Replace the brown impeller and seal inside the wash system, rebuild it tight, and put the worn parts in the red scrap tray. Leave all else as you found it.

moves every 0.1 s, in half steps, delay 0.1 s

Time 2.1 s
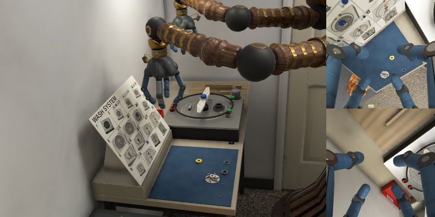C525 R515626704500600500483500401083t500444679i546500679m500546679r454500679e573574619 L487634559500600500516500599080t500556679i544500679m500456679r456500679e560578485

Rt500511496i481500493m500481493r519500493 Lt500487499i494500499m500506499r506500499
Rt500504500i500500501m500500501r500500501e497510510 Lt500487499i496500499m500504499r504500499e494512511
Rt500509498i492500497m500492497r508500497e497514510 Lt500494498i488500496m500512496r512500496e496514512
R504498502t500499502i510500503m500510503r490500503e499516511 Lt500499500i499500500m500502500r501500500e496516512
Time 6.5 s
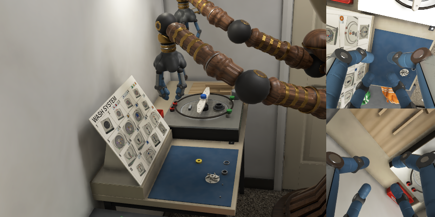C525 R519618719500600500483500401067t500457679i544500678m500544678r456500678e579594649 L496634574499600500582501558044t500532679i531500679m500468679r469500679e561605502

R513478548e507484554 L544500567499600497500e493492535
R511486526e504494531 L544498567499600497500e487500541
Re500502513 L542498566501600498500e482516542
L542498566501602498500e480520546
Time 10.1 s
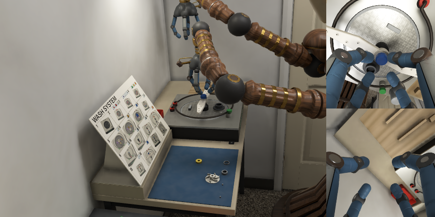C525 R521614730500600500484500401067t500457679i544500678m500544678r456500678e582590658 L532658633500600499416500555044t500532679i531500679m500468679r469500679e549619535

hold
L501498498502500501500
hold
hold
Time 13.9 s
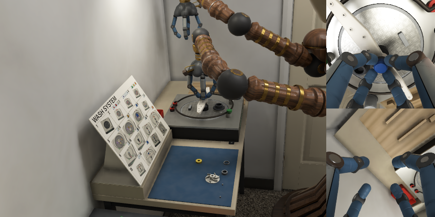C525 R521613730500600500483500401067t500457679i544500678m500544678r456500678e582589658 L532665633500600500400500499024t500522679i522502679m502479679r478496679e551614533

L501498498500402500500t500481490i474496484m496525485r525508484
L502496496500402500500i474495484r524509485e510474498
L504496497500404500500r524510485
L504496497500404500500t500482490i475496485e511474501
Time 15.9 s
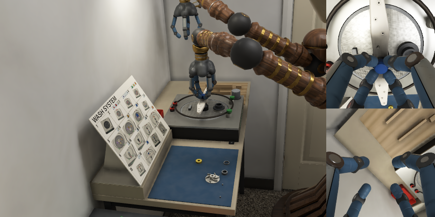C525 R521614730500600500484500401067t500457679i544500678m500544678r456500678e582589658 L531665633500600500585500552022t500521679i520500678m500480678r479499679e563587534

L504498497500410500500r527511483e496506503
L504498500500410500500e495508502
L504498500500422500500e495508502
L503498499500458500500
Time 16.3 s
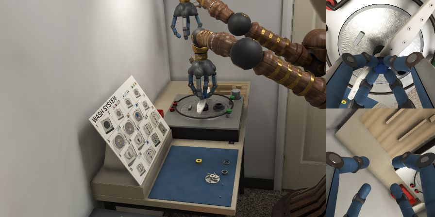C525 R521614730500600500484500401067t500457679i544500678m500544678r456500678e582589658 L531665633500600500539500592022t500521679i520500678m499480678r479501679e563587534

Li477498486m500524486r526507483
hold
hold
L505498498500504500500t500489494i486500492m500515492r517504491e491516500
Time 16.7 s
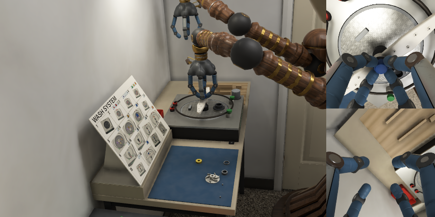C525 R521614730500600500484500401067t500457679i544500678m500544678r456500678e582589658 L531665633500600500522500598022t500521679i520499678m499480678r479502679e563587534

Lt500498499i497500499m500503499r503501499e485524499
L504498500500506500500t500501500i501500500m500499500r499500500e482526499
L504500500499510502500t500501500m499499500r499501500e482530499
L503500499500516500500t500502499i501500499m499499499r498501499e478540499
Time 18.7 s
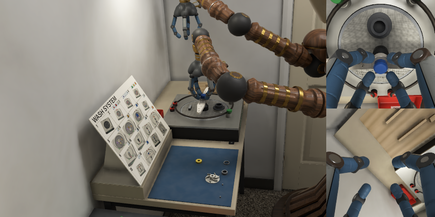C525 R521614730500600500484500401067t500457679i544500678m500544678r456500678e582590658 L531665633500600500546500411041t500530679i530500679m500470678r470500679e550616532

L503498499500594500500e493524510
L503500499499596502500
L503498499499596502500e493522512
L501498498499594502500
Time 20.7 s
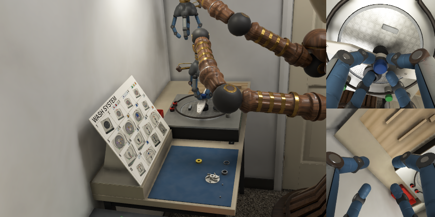C525 R521614730500600500484500401067t500457679i544500678m500544678r456500678e582589658 L531665633500600500424500565037t500528679i527500679m500471679r472500679e547629536

L501498498500484500500t500495500i494500499m500504500r505500500
L501498498500472500500t500495500i495500500m500504500r505500500
L503500499500444500500t500495500i498500500m500504500r506500500e501494498
L503500499500418500500t500501499i500500499m500505500r501500499
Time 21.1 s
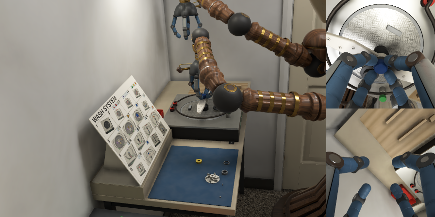C525 R521614730500600500484500401067t500457679i544500678m500544678r456500678e582589658 L531665633500600500416500554028t500523679i523500679m500475679r477500679e547628536

L503498499500408500500t500501499m500505500r500500499e503488499
L504500497500406500500t500493497i490500496m500507497r509500496
L501498498500404500500t500485494i480499491m499515491r519500491e504484497
L501498498500404500500t500479490i473499485m500523485r528500484
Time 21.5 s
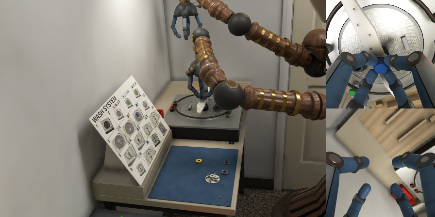C525 R521614730500600500484500401067t500457679i544500678m500544678r456500678e582589658 L532665633500600500402500481024t500523679i522501679m500479679r478500679e547625535

L503498499500404500500t500481489i473500484m500524485e505482496
L503498499500404500500m501524485r527501484
L503498499500404500500e505482498
L503498499500404500500t500482490i474502485
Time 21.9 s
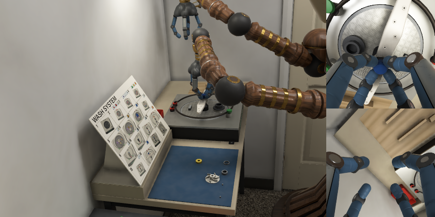C525 R521614730500600500484500401067t500457679i544500678m500544678r456500678e582589658 L531665633500600500440500420022t500520679i520499679m499479678r479500679e549620534

L503498499500406500500e505482498
L501498498502406501500
L501498498502404501500e506478497
L501498498501404498500
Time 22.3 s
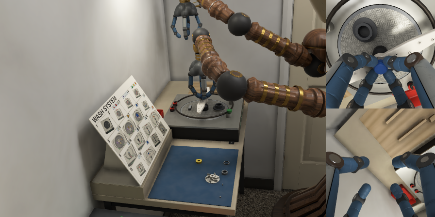C525 R521614730500600500484500401067t500457679i544500678m500544678r456500678e582589658 L531665633500600500500500400022t500520679i520500679m499479678r479500679e550615533

L501498498500404500500e509476500
L501498498500404500500
L501498498502406501500e510476498
L501498498502406501500
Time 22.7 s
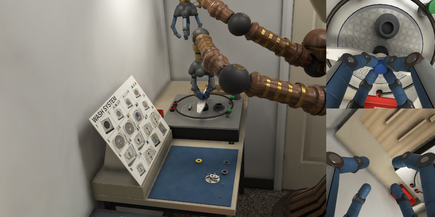C525 R521614730500600500484500401067t500457679i544500678m500544678r456500678e582589658 L532665633500600499574500432022t500520679i520500679m499479678r479500679e552609532

L501498498500404500500e511474501
L501498498500404500500
L501498498502404501500e513470500
L502498496502402501500i474503485m502524485
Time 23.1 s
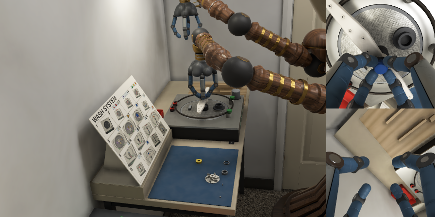C525 R521614730500600500483500401067t500457679i544500678m500544678r456500678e582589658 L531665633500600499600500499022t500520679i520500679m499479678r479500679e555602532

L502498496500400500500e514470503
L501498498500400500500
L504498497500402500500e519468508
L504498497502402501500
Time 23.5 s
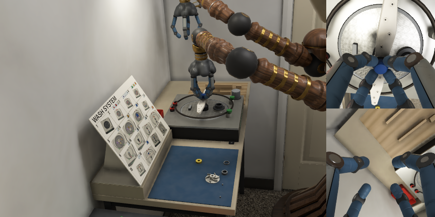C525 R521614730500600500483500401067t500457679i544500678m500544678r456500678e582589658 L531665633500600500573500568022t500521679i521500679m500479678r479500679e559595533

L503498499500404500500
L502498496500430500500
L502498496500470500500
hold
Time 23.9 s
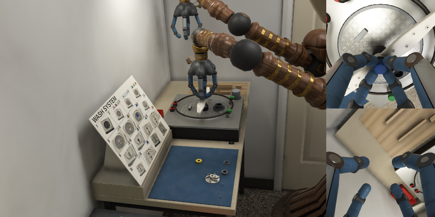C525 R521614730500600500484500401067t500457679i544500678m500544678r456500678e582589658 L531665633500600500522500598022t500521679i521500679m500479678r479500679e563588533

hold
L503498499499502502500t500487493i481502489m501517490r519501489
L503498499499504502500t500496498i494501497m500505497r506500497e489516503
L504498497500508500500t500501500i501500500m500499500r499500500e482526499
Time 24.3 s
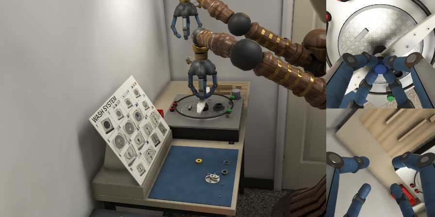C525 R521614730500600500484500401067t500457679i544500678m500544678r456500678e582589658 L531664633500600500522500597022t500521679i521500679m500479678r479500679e563588533

L502498496501510498500t500501500i501500500m500499500r499500500e480530499
L501498498500516500500t500502500i501500500m500499500r498500500e478540499
L503500499500528500500t500502499i502500499m500498499r498500499e473550499
L503500499500556500500t500506499i507500499m500494500r494500499
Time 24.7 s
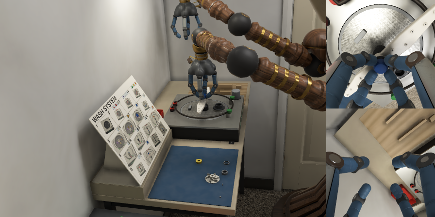C525 R521614730500600500484500401067t500457679i544500678m500544678r456500678e582589658 L531664633500600500533500594027t500524679i523500679m500477679r476500679e560593532

L501498498500584500500t500506500i508500500m500493501r493500500
L503498499500596500500i506500500m500495501e481540506
L503500499499598502500t500502500
L503500499499596502500m500499500r499500500e485534508
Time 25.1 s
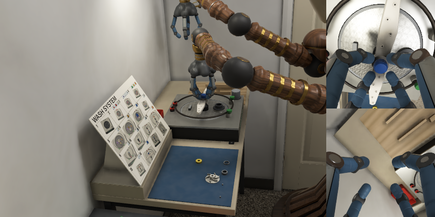C525 R521614730500600500484500401067t500457679i544500678m500544678r456500678e582589658 L531664633500600500582500557039t500530679i530500679m500471679r470500679e555602531

L503500499500594500500
L503498499500594500500e487530507
L501500498500590500500
L503498499500586500500e491522509
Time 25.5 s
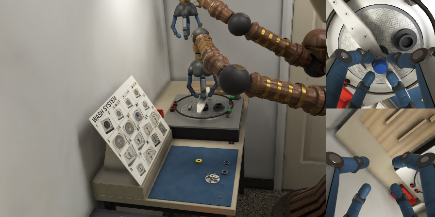C525 R521614730500600500484500401067t500457679i544500678m500544678r456500678e582589658 L531664633500600500599500488040t500530679i531500679m500470679r470500679e552609532

L503500499500586500500e495512504
L503498499499590502500
L501498498499594502500e491524509
L501498498500596500500
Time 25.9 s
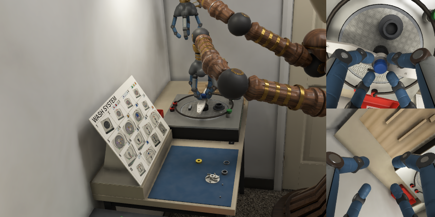C525 R521614730500600500483500401067t500457679i544500678m500544678r456500678e582589658 L532664633500600500569500428040t500530679i531500679m500470679r470500679e551613532

L503498499500596500500e492526507
L503500499500594500500
L503498499499594502500e493526510
L503498499499596502500
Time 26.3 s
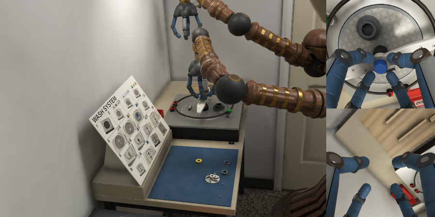C525 R521614730500600500484500401067t500457679i544500678m500544678r456500678e582589658 L531664633500600501503501400040t500530679i531500679m500470679r470500679e549618533

L503500499499596502500e493522512
L501500498500594500500
L503498499500594500500e495518509
L503498499499594502500
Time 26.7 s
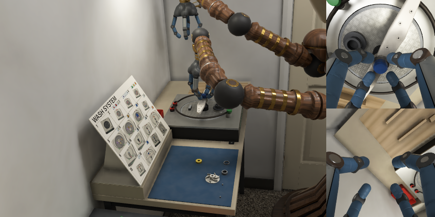C525 R521614730500600500483500401067t500457679i544500678m500544678r456500678e582589658 L531665633501600500435501424040t500530679i531500679m500470679r470500679e548623534

L503498499499596502500e496518507
L503500499500596500500
L502500496500594500500e496518507
L501498498500594500500
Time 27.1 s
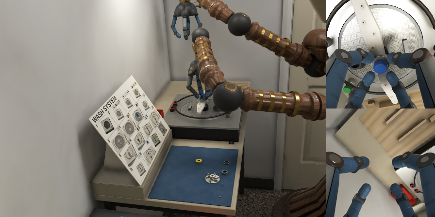C525 R521614730500600500484500401067t500457679i544500678m500544678r456500678e582589658 L531664633500600500402500478040t500530679i531500679m500470679r470500679e547627536

L503498499500596500500e497516505
L503500499500596500500
L503498499501582503500
L503498499502546501500
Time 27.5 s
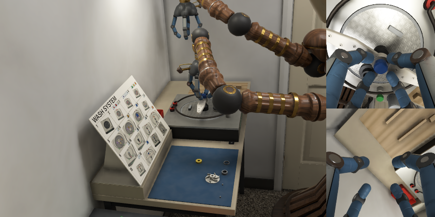C525 R521614730500600500483500401067t500457679i544500678m500544678r456500678e582589658 L531665633501600500417500555040t500530679i531500679m500470679r470500679e546630537

L502498496500514500500
hold
hold
L503500499500496500500t500497500i497500500m500504500r504500500e503484495
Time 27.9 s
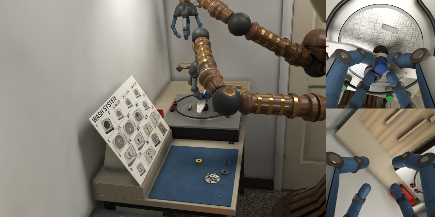C525 R521614730500600500484500401067t500457679i544500678m500544678r456500678e582589658 L531664633500600500425500566040t500530679i531500679m500470679r470500679e546631537

L503500499500494500500t500495500i496500500m500505500r505500500e504478493
L501496498500494500500i496500500m500505500r505500500
L501498498500492500500t500495500i495500500m500505500r506500500
L503498499500484500500t500496500i495500500m500505500r506500500
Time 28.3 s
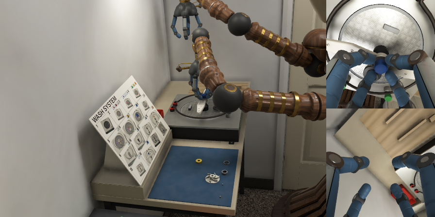C525 R521614730500600500484500401067t500457679i544500678m500544678r456500678e582589658 L531664633500600500422500563031t500525679i527500679m500475679r474500679e547628536

L503498499500472500500t500495500i495500500m500505500r506500500
L503498499500444500500t500501500i495500500m500506499r501500499e502494496
L501498498500418500500t500501500i498500500m500501499
L501498498500408500500t500494497i492500496m500509495r510501495e504486493
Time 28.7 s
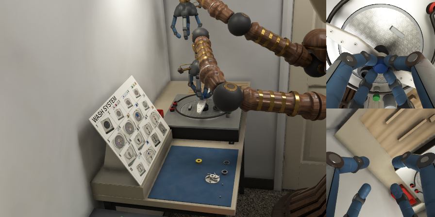C525 R521614730500600500484500401067t500457679i544500678m500544678r456500678e582589658 L531664633500600500406500534026t500524679i523500679m500478680r477499680e547627536

L501498498502406501500t500486494i483500490m500518490r520501490
L501498498499404502500t500481490i475500484m499527484r528501484e504486497
L501498498500404500500m499527484
L503496499500404500500i476499485e505484496
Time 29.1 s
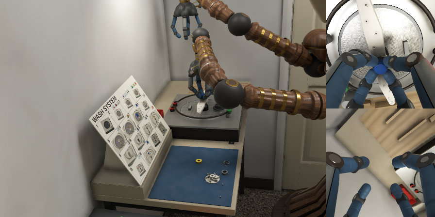C525 R521614730500600500484500401067t500457679i544500678m500544678r456500678e582589658 L531665633500600500407500463022t500521678i521501678m501479679r480499678e548623535

L502496496500404500500m498526484
L501496498500404500500e505480498
L501496498500404500500
L504496497500406500500e506478497
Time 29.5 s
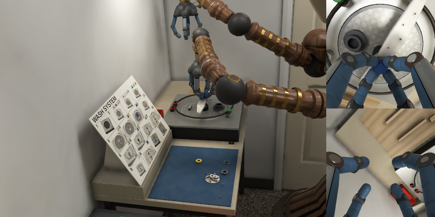C525 R521614730500600500484500401067t500457679i544500678m500544678r456500678e582589658 L531665633500600500456500410021t500521678i521501678m502480678r480499678e549619534

L502496496500406500500
L501496498500404500500e507478499
L503496499500404500500
L504496497500406500500e508478498
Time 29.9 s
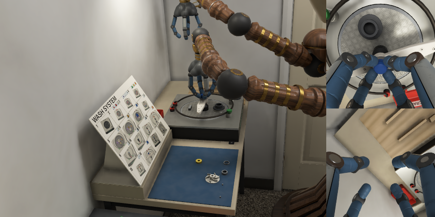C525 R521614730500600500484500401067t500457679i544500678m500544678r456500678e582589658 L531664633500600499528500404021t500521678i521501678m502480678r480499678e551613533

L503496499503406499500e510474498
L501496498502404501500
L502496496500404500500i476498485e509476500
L503496499500404500500
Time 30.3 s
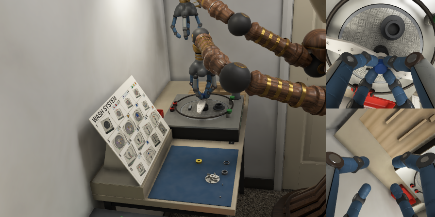C525 R521614730500600500484500401067t500457679i544500678m500544678r456500678e582589658 L531664633500600500580500440021t500521678i521501678m501480678r480499678e553607532

L503496499500404500500e512472502
L501496498502404501500
L502496496502404501500i477497486m497526484e515470501
L503496499502402501500
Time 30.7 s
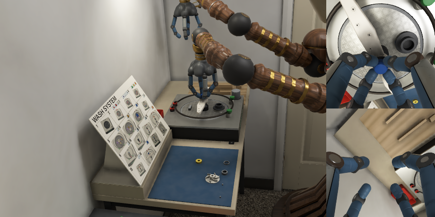C525 R521614730500600500484500401067t500457679i544500678m500544678r456500678e582589658 L531664633500600499600500509021t500521678i521501678m501480678r480499678e556600532

L503496499500400500500e517468507
L501496498501400498500
L501496498502402501500e517468507
L504496497502404501500
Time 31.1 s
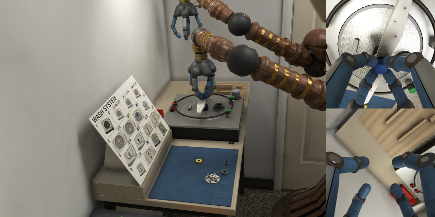C525 R521614730500600500483500401067t500457679i544500678m500544678r456500678e582589658 L531664633501600500559500581021t500521678i521500678m501480678r479499678e560593533

L503496499502430501500
L501496498500470500500
hold
hold
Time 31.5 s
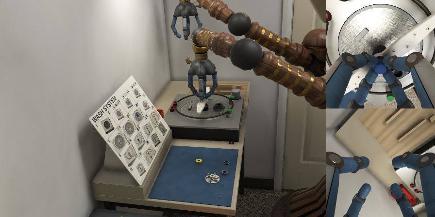C525 R521614730500600500484500401067t500457679i544500678m500544678r456500678e582589658 L531664633500600500521500598021t500521678i521500678m501480678r479499678e563587534

hold
hold
Lm498526484r527500484
L503494499
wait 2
L503494499500502500500t500488493i484498491m499519489r520500489
L503494499500504500500t500496498i495500497m500506497r506500497e489520499
L503494499502506501500t500501500i501500500m500499500r499500500e483528498
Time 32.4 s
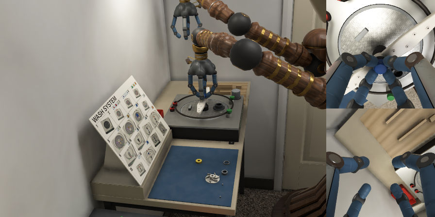C525 R521614730500600500484500401067t500457679i544500678m500544678r456500678e582589658 L531664633501600500523500597022t500521678i521500678m501479679r479499679e563588534

L501496498502508501500t500501500i501500500m500499500r499500500e483530498
L504496497499516502500t500502500i501500500m500499500r499500500e478538499
L503498499499528502500t500502499i502500499m500499499r498500499e473548499
L501500498500558500500t500506499i506500499m500494499r494500499
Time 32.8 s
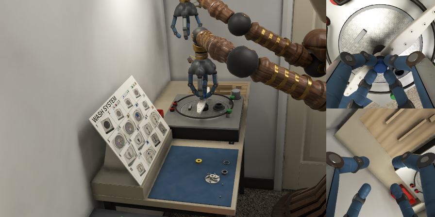C525 R521614730500600500484500401067t500457679i544500678m500544678r456500678e582589658 L532664633500600500530500596027t500523679i523500679m501477679r477499679e560593532

L501500498500586500500t500506500i508500500m500492499r493500500
L503500499500596500500t500505501i506500501m500493500e481538506
L503500499498596499500m499497501
L503498499500594500500r499501500e485534508
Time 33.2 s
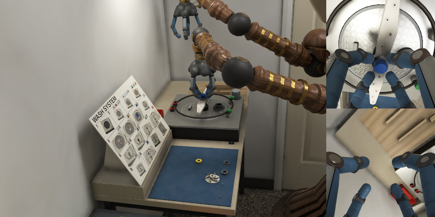C525 R521614730500600500484500401067t500457679i544500678m500544678r456500678e582589658 L531664633500600500582500557040t500529679i530500678m501469678r470499679e555602531

L503500499500594500500
L502498496499594502500e487532507
L501500498499590502500
L503498499500586500500e492520507
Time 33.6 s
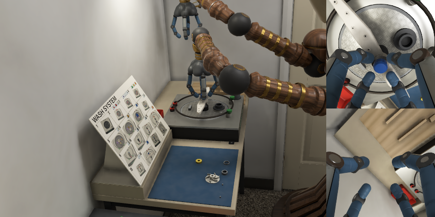C525 R521614730500600500484500401067t500457679i544500678m500544678r456500678e582589658 L531664633500600500599500488041t500530679i530500679m500469679r470500679e552609532

L503498499498586499500e496510507
L503498499500590500500e494516508
L503500499500594500500
L503500499500596500500e491528509
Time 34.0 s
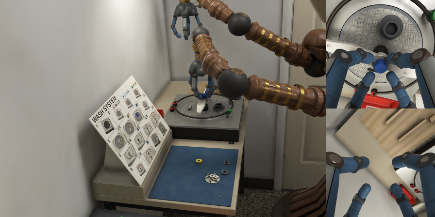C525 R521614730500600500483500401067t500457679i544500678m500544678r456500678e582589658 L531664633500600500570500428041t500530679i530500679m500469679r470500679e551612532

L501498498499596502500
L503498499499594502500e493524510
L503498499500594500500
L503498499500596500500e493524510
